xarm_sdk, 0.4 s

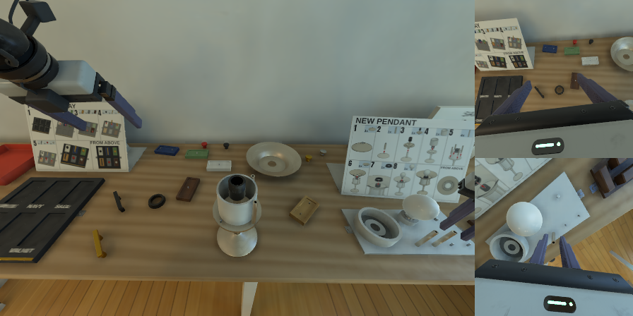R 396 -597 91, 0 0 -100, -72 -70 0, 30. L 533 312 342, 57 6 -82, 10 -99 0, 120. Base. Head 0 39. Camera 156 0 538, 78 0 -63, 0 -100 0
right.set_servo_cartesian([395.6, -596.6, 91.1, -180.0, 0.0, -45.9])
right.set_gripper_position(200)
left.set_servo_cartesian([532.8, 311.9, 341.6, -179.8, -35.1, 5.8])
left.set_gripper_position(799)
base.move(0.0, 0.0, 0.0)
head.move(0.0, 39.0)

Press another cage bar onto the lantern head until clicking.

right.set_servo_cartesian([395.9, -596.2, 52.1, -179.8, -0.1, -45.9])
left.set_servo_cartesian([532.6, 311.7, 341.8, -179.9, -35.1, 5.8])
base.move(0.1, 0.1, 0.0)
